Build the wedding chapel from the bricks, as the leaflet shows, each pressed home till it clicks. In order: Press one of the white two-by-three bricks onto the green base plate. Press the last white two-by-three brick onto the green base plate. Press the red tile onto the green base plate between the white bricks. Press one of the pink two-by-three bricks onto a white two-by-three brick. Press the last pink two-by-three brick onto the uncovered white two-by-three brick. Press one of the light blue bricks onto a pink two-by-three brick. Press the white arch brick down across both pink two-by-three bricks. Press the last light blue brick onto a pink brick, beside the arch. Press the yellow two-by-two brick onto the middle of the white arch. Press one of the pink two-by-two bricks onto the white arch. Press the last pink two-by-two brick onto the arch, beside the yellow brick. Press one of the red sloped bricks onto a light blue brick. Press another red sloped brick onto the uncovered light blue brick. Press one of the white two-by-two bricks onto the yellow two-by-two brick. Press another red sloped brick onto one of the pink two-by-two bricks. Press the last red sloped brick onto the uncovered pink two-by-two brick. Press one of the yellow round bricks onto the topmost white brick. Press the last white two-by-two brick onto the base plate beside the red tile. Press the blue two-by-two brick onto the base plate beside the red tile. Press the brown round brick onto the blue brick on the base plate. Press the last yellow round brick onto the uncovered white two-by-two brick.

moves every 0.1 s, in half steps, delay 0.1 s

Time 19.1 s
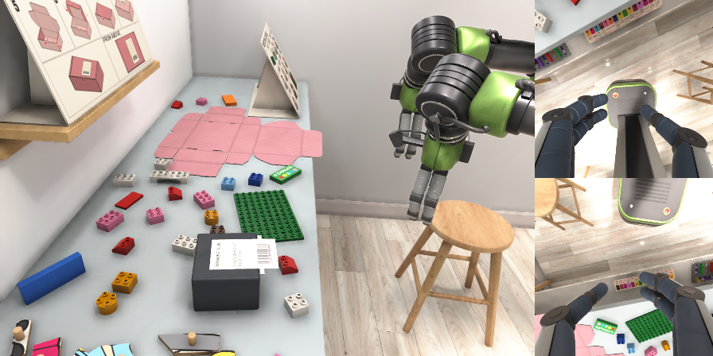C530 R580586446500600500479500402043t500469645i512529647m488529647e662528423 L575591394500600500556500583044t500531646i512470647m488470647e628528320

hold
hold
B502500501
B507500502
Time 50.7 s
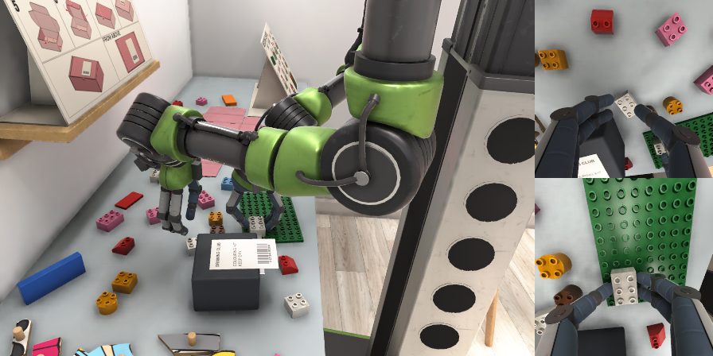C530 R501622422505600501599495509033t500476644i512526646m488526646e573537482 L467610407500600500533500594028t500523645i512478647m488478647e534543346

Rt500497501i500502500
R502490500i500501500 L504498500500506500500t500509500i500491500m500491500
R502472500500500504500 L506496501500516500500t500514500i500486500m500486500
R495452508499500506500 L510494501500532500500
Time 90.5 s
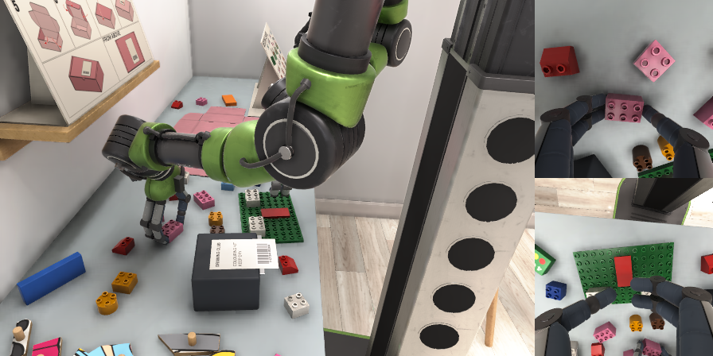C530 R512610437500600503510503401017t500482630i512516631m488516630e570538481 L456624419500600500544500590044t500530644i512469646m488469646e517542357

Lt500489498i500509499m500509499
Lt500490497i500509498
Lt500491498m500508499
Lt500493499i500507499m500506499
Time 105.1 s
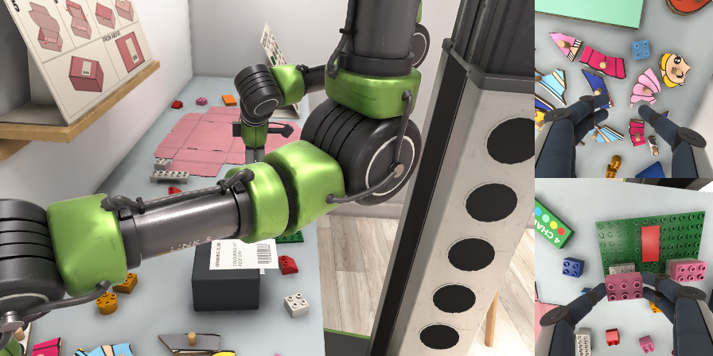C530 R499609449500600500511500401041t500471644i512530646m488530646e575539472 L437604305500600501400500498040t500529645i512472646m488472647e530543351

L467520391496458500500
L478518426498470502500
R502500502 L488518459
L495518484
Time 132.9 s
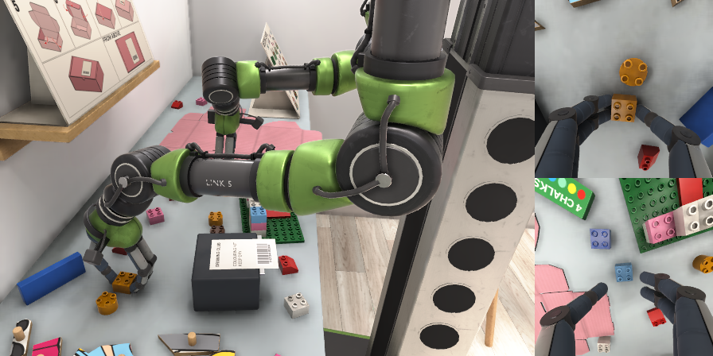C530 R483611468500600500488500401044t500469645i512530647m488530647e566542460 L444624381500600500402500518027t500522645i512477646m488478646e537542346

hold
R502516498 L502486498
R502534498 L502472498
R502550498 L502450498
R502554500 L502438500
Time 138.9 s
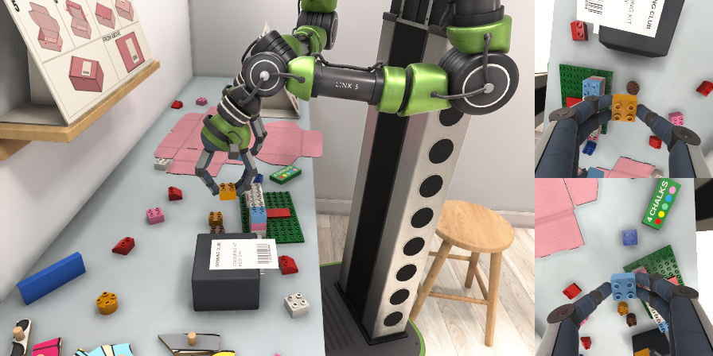C530 R491598463500600500597500476028t500477645i512522646m488522646e537542539 L487598420500600500402500481028t500523645i512478646m488478646e591539417

Rt500507498 B497480518
Ri500495499 B499491508
Rt500505499m500495499
Ri500496499
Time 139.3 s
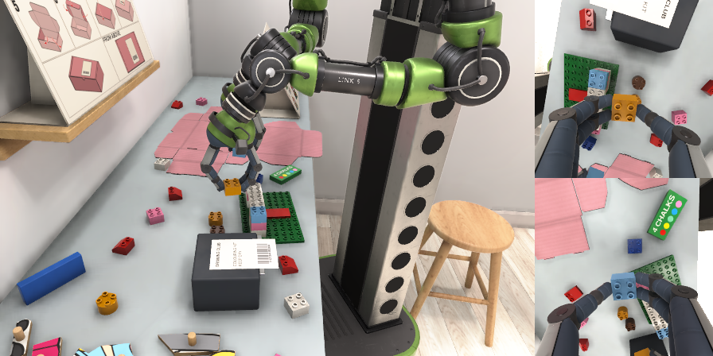C530 R491598465500600500598500479028t500477645i512522647m488522647e535542543 L489598422500600500402500478028t500523645i512478646m488478646e592539423

Rt500504499m500496499
hold
Rt500504499i500497499m500497499
Rt500503499
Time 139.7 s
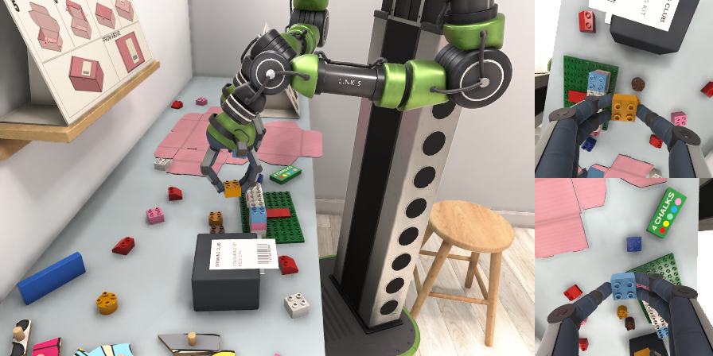C530 R491598464500600500598500479028t500477645i512522647m488522647e535542543 L489598422500600500402500478028t500523645i512478646m488478646e592539423

hold
hold
Rt500505499m500496499
Ri500496499
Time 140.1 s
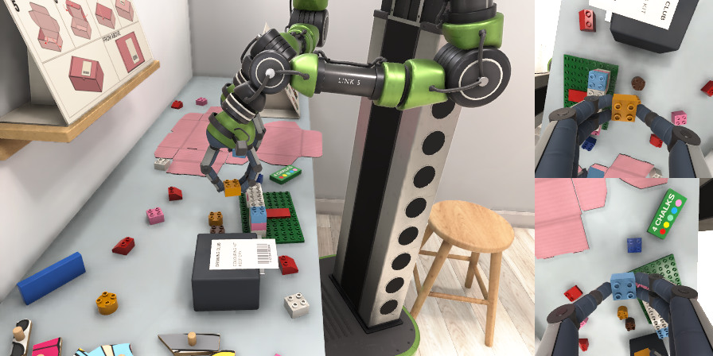C530 R491598465500600500598500479028t500477645i512522646m488522647e535542543 L489598422500600500402500478028t500523645i512478646m488478646e592539423

Rt500506499
hold
Rt500505499
R503500495500496500500t500504499i500497499
R511502484500488500500t500503499m500497499
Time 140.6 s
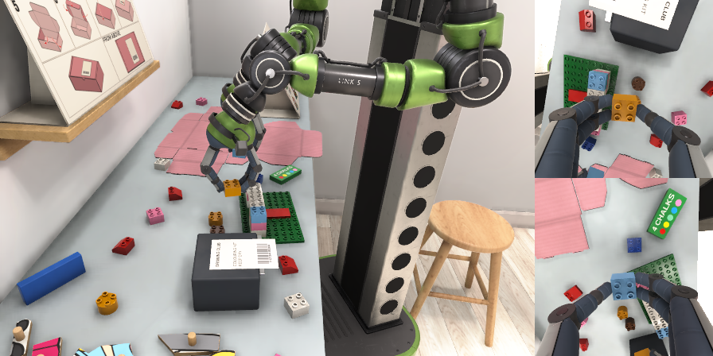C530 R491598465500600500598500479028t500477645i512522646m488522647e535542543 L489598422500600500402500478028t500523645i512478646m488478646e592539423

R521506466500474500500
R534508448500460500500
R538510439500454500500t500509497i500493498m500493498
R536508442498458499500t500519493i500486496m500486496
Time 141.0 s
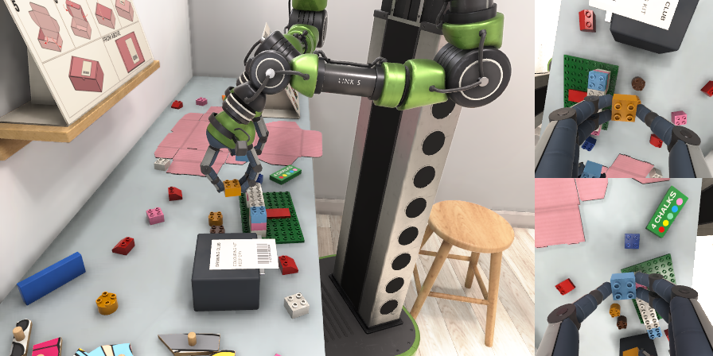C530 R494599459500600501600500494028t500477645i512522646m488522646e533542540 L489598422500600500402500478028t500523645i512478646m488478646e592539423

R528510456498468499500t500528487i500478492m500478492
R517514475t500528487i500477491m500477491
R510518490
R504518498t500526488
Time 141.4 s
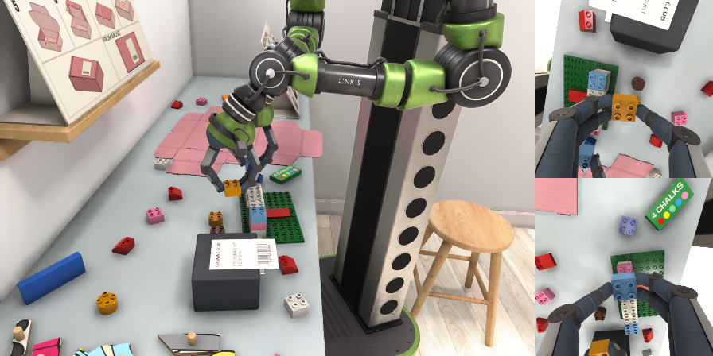C530 R498601452500600500599500510025t500479644i512522646m488522646e532543538 L489598422500600500402500478028t500523645i512478646m488478646e592539423

R503514500
R500510500
R500506500499500502500
hold
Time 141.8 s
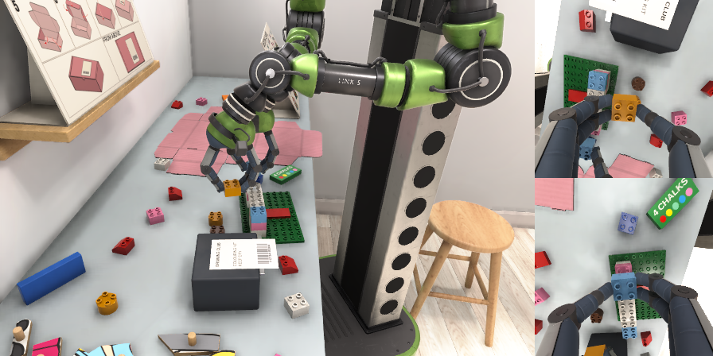C530 R499604452500600500599499511025t500479644i512522646m488522646e532543538 L489598422500600500402500478028t500523645i512478646m488478646e592539423

hold
hold
hold
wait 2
R500514503501500496500
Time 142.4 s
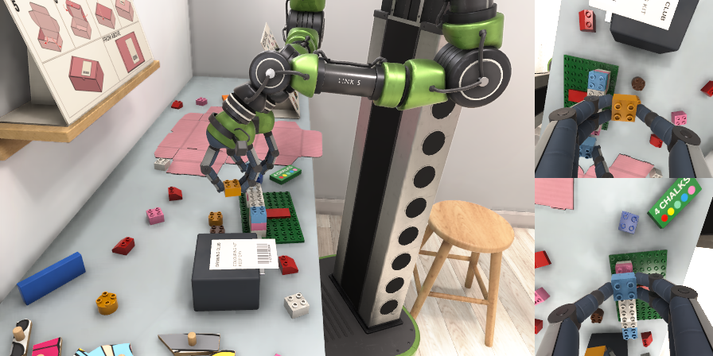C530 R499604452500600500599500511025t500479644i512522646m488522646e532543538 L489598422500600500402500478028t500523645i512478646m488478646e592539423

R500528503501500491500
R500536503
R500536500
R501530498
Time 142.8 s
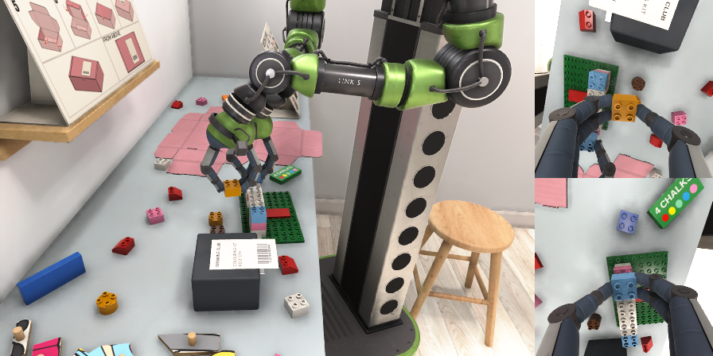C530 R498609452504600500599496511025t500479644i512522646m488522646e532543537 L489598422500600500402500478028t500523645i512478646m488478646e592539423

R501526498
R502526501
R502528501
R502530501
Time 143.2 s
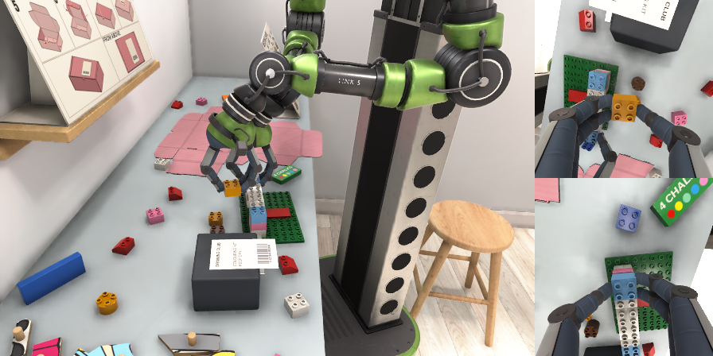C530 R499613452504600500599496511025t500480644i512522646m488522646e532543537 L489598422500600500402500478028t500523645i512478646m488478646e592539423

R500532503
R500524503
R500514503
R500506503
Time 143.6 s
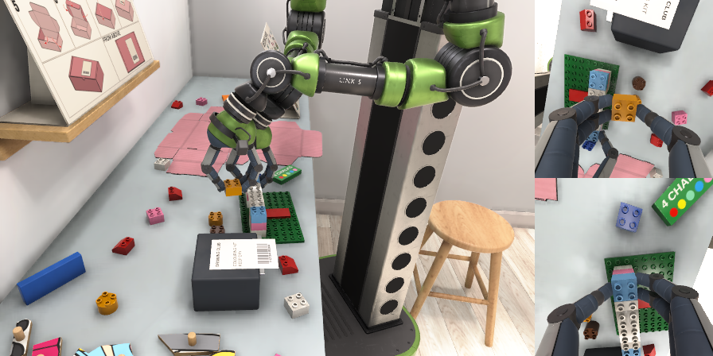C530 R498613452504600500599496511025t500480643i512522645m488522646e532543536 L489598422500600500402500478028t500523645i512478646m488478646e592539423

R502500501
hold
hold
hold
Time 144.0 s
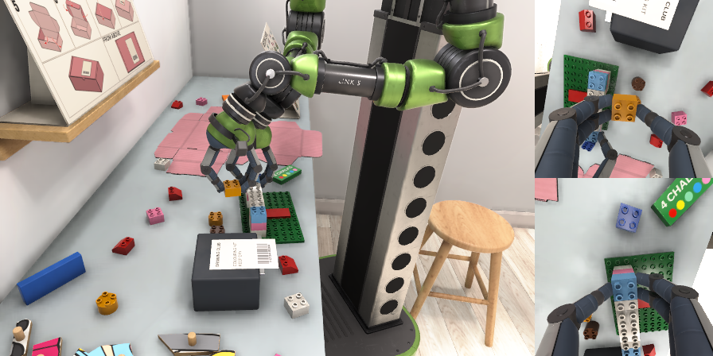C530 R498613452504600500599496511025t500480644i512522646m488522646e532543536 L489598422500600500402500478028t500523645i512478646m488478646e592539423

hold
R502502501t500514495i500488497m500488497
Rt500501500i500499500m500499500
Rt500499500i500501500m500501500
Rt500498500i500503500m500503500
Rt500497500i500503500m500503500
Rt500497500i500503500m500503500
Rt500497500
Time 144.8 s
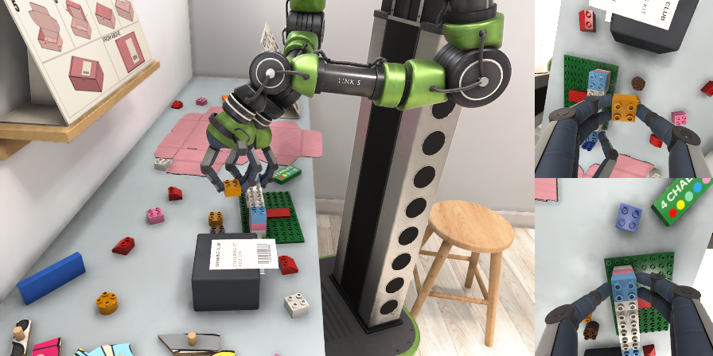C530 R499613452504600500599496511032t500476644i512525646m488525646e532543536 L489598422500600500402500478028t500523645i512478646m488478646e592539423

Rt500497500i500502500m500502500
Rt500497501i500502500m500502500
Rt500497501
R502488501t500496501i500502500m500503500
R502468501500500503500i500502500
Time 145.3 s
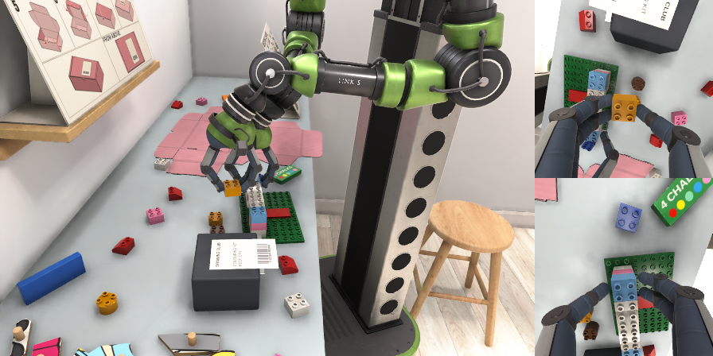C530 R499613452504600500599496511040t500471645i512528646m488528646e532543537 L489598422500600500402500478028t500523645i512478646m488478646e592539423

R497450518499508504500 L507498507500502500500
R487438547500522507500 L518494523500504500500
R475444585500542507500 L536490542500508500500
R463464618499560504500 L554488562500514500500
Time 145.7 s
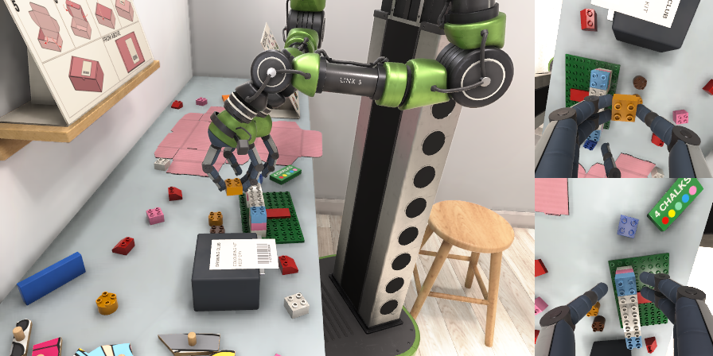C530 R497605457501600500600499501044t500469645i512530646m488530646e533542541 L491598424500600500402500480028t500523645i512478646m488478646e594538421

R456484643500574503500 L559486569500516500500t500486495i500510497m500510497
R453496655500580500500 L556488563500514500500t500477490i500517494m500518494
R450500658502582501500 L540494548500510500500t500473487i500521492m500521492
R450502658502584501500 L522506528i500522492m500523492
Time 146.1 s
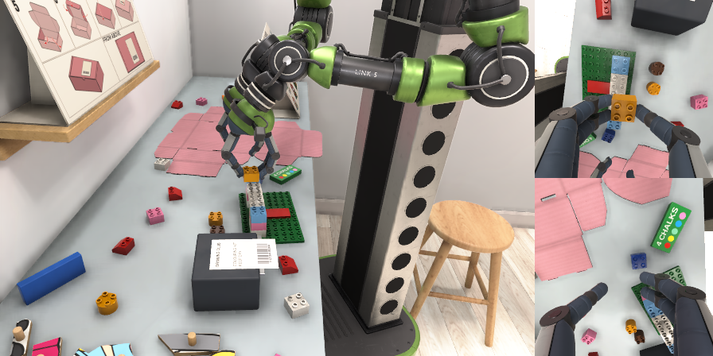C530 R489603481500600499592499461044t500469645i512530646m488530646e541539552 L499596435500600500401500487025t500521644i512478646m488478646e600536414

R451502656503582500500 L511516512t500475489
R452502652502582501500 L505518503m500523491
R454502649502578501500 L502514501
R456502643502574501500 L500508500
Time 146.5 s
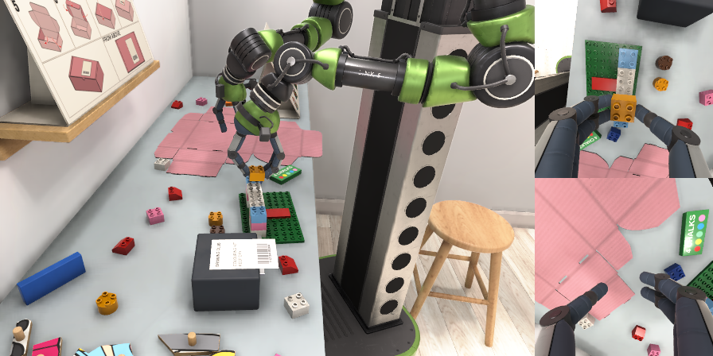C530 R481603505500600499565499424044t500469645i512530646m488530646e554537552 L501598436500600500401500488025t500520644i512478646m488478646e600536413

R457502638502572501500 L500506500
R456502635503570500500
R456502635503570500500
R456502640503570500500
